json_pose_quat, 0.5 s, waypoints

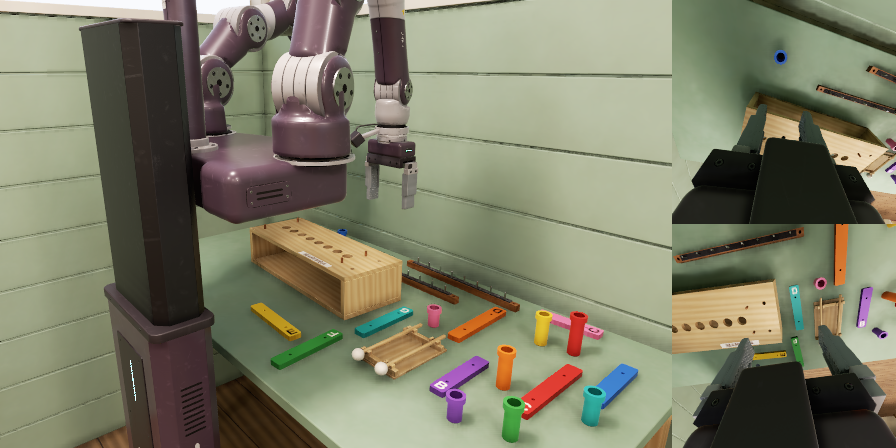R 338 -93 1028, 0 0 -100, 0 -100 0, 94. L 498 284 980, -1 -1 -100, 9 -100 1, 48. Base. Camera -430 -825 1298, 62 73 -30, 76 -65 0
{"right": {"position": [0.338, -0.093, 1.028], "rotation": [0.000, 1.000, 0.000, -0.001], "gripper": 0.094}, "left": {"position": [0.498, 0.284, 0.980], "rotation": [0.003, 0.999, 0.046, -0.007], "gripper": 0.048}, "base": [0.000, 0.000, 0.000]}

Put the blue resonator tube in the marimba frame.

{"left": {"position": [0.548, 0.308, 0.861], "rotation": [0.000, 0.996, 0.091, -0.001]}}
